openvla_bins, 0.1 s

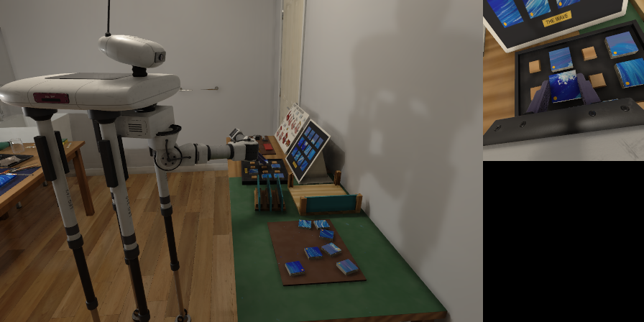R 131 -1 1742, 71 64 28, 1 39 -92, 49. Base. Camera 725, -2 -93 -38

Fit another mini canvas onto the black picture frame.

130 133 131 128 128 128 91 128 128 128
